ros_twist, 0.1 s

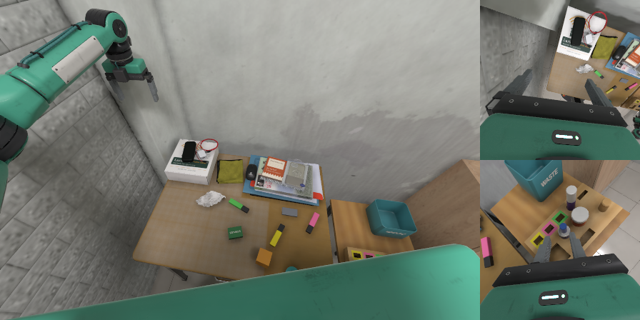R 191 -504 99, 38 -57 -73, -83 -55 0, 38. L 772 246 474, 1 1 -100, -20 -98 -1, 110. Base. Head -8 50. Camera 130 -13 858, 63 -9 -77, -15 -99 0

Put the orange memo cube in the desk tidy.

right_twist: {linear: {x: 0.059, y: 0.219, z: 0.021}, angular: {x: 0.39, y: 0.25, z: 0.31}}
right_gripper: {position: 0.041}
left_twist: {linear: {x: 0.000, y: 0.000, z: 0.000}, angular: {x: 0.00, y: 0.00, z: 0.00}}
left_gripper: {position: 0.110}
cmd_vel: {linear: {x: 0.000, y: 0.000}, angular: {z: 0.00}}
head: {pan: 0.00, tilt: 0.00}
